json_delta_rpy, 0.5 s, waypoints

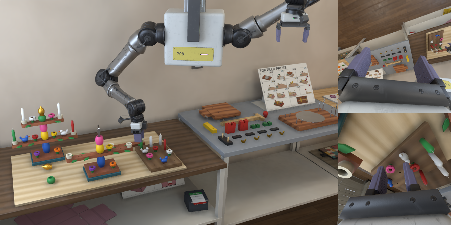R 233 -265 141, 0 6 -100, -100 8 0, 37. L 405 414 719, 0 0 -100, 0 -100 0, 94. Base. Camera 1999 90 1037, -92 -10 -39, -11 99 0

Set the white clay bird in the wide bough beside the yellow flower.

{"right": {"position": {"x": -27.5, "y": 25.1, "z": -56.2}, "rotation": {"roll": -3.6, "pitch": 0.0, "yaw": 33.7}}, "left": {"position": {"x": -0.2, "y": 0.1, "z": 0.0}}, "base": {"forward": 0.0, "left": -0.1, "turn_left": 0.0}}
